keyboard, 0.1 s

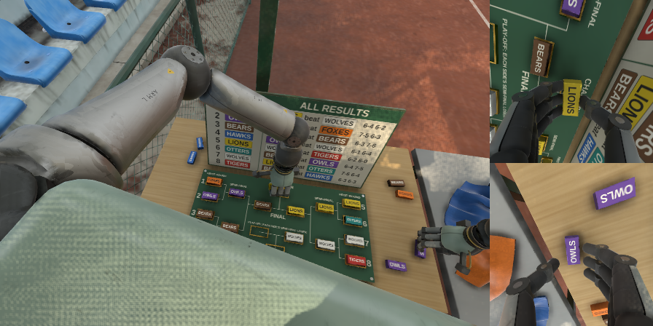R 614 741 104, -1 100 0, -91 -1 42, 37, tips 0 -28 145, 23 26 147, 0 26 147, -23 27 147. L 119 729 315, 0 100 0, -3 0 100, 20, tips 0 19 144, 23 -19 146, 0 -18 147, -23 -18 146. Base. Head 20 60. Camera 798, 0 87 49, 100 0 0

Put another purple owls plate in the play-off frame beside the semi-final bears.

L> d6 f3 s1 e3 x15
